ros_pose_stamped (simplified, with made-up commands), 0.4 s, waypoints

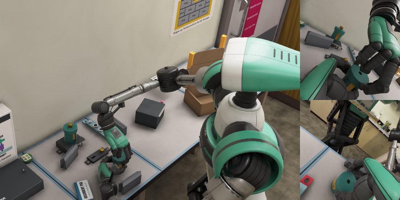R 389 -152 80, 0 -1 -100, -77 64 0, 49, tips 14 15 124, 24 77 125, 7 79 125, -10 40 63, -21 39 56. L 392 -150 38, -54 -78 -31, -82 57 1, 44, tips 15 -17 124, 24 -75 126, 7 -76 125, -10 -43 56, -22 -42 51. Base. Camera 345 1024 1220, -3 -81 -58, -100 -3 9
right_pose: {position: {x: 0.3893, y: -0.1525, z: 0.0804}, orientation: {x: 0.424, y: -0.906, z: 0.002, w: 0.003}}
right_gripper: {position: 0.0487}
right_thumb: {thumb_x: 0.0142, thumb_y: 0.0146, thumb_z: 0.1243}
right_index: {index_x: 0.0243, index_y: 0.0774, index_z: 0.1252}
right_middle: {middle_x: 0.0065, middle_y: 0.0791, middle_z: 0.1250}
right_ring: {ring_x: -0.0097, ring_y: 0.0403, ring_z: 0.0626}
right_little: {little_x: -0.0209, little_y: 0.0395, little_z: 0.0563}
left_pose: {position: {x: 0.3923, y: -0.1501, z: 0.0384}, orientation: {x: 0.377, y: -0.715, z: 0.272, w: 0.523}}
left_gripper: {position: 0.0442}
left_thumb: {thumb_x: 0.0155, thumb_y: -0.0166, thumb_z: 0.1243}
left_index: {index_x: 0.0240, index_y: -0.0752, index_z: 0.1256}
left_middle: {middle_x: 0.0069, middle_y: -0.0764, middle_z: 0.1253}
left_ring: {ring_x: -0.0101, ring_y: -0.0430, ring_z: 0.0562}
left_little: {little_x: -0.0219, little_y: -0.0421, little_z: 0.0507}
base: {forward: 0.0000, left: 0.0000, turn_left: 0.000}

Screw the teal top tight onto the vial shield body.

right_pose: {position: {x: 0.3900, y: -0.1526, z: 0.0790}, orientation: {x: -0.022, y: -1.000, z: -0.001, w: 0.002}}
right_gripper: {position: 0.0337}
right_thumb: {thumb_x: 0.0196, thumb_y: 0.0589, thumb_z: 0.1091}
right_index: {index_x: 0.0219, index_y: 0.0525, index_z: 0.1192}
right_middle: {middle_x: 0.0057, middle_y: 0.0551, middle_z: 0.1170}
right_ring: {ring_x: -0.0097, ring_y: 0.0403, ring_z: 0.0587}
right_little: {little_x: -0.0209, little_y: 0.0395, little_z: 0.0543}
left_pose: {position: {x: 0.3917, y: -0.1497, z: 0.0386}, orientation: {x: 0.376, y: -0.715, z: 0.273, w: 0.523}}
left_gripper: {position: 0.0294}
left_thumb: {thumb_x: 0.0214, thumb_y: -0.0616, thumb_z: 0.1073}
left_index: {index_x: 0.0211, index_y: -0.0492, index_z: 0.1177}
left_middle: {middle_x: 0.0052, middle_y: -0.0538, middle_z: 0.1176}
left_ring: {ring_x: -0.0104, ring_y: -0.0426, ring_z: 0.0570}
left_little: {little_x: -0.0215, little_y: -0.0413, little_z: 0.0510}
base: {forward: -0.0002, left: -0.0001, turn_left: 0.000}
